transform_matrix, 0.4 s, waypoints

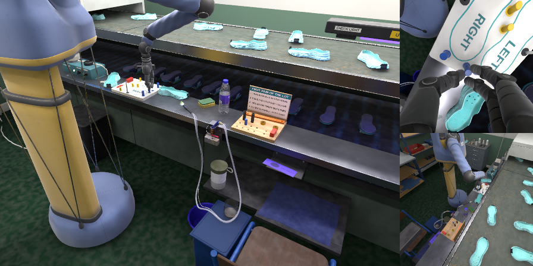R 512 -255 823, 8 2 -100, 96 26 9, 2, tips 0 -13 176, 15 17 178, -15 6 176. Base. Camera -1011 -1080 1562, 80 24 -55, 30 -96 1
matrix: -0.262 0.962 0.083 0.512 0.965 0.261 0.025 -0.255 0.002 0.086 -0.996 0.823; gripper: 0.002; thumb: 0.000 -0.013 0.176; index: 0.015 0.017 0.178; middle: -0.015 0.006 0.176
base: 0.000 0.000 0.000

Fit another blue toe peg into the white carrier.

matrix: -0.262 0.961 0.083 0.513 0.965 0.260 0.035 -0.255 0.012 0.090 -0.996 0.817; gripper: 0.000; thumb: 0.000 -0.007 0.174; index: 0.015 0.008 0.175; middle: -0.015 0.005 0.176
